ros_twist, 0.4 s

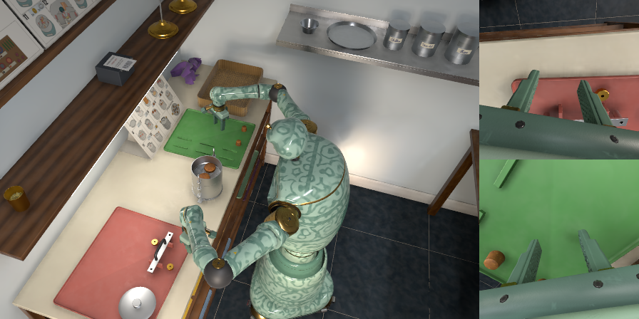R 552 -430 61, 0 1 -100, 82 -58 0, 52. L 420 297 91, 0 1 -100, 31 95 1, 54. Base. Camera 68 1041 1556, 16 -64 -75, -96 -28 4

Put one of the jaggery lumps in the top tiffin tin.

right_twist: {linear: {x: 0.000, y: 0.000, z: 0.000}, angular: {x: 0.00, y: 0.00, z: 0.00}}
right_gripper: {position: 0.052}
left_twist: {linear: {x: 0.000, y: 0.000, z: 0.000}, angular: {x: 0.00, y: 0.00, z: 0.00}}
left_gripper: {position: 0.054}
cmd_vel: {linear: {x: -0.062, y: 0.083}, angular: {z: -0.440}}
